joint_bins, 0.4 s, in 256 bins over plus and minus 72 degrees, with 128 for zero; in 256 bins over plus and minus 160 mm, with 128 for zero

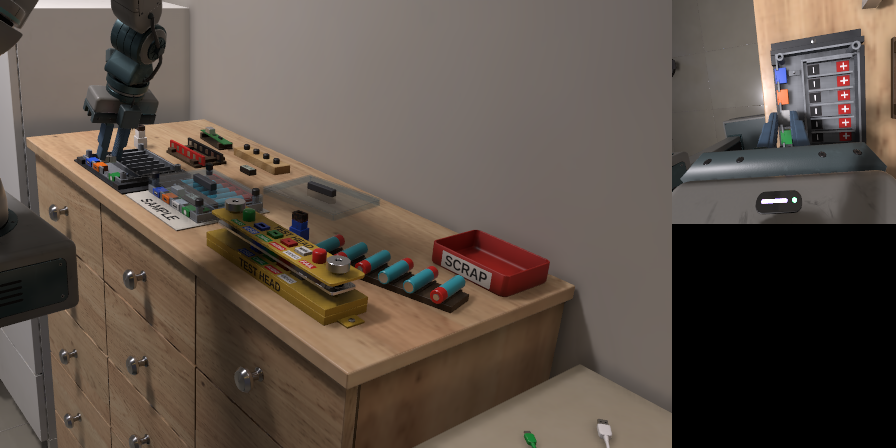R joints 1 34 34 123 6 23 -63, 410 269 950, -9 35 -93, 99 -7 -12, 17. Torso joints 585. Base. Camera -175 -923 1336, 65 67 -36, 74 -67 7

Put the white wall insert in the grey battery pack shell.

127 131 127 128 127 125 128 0 128 128 128 128
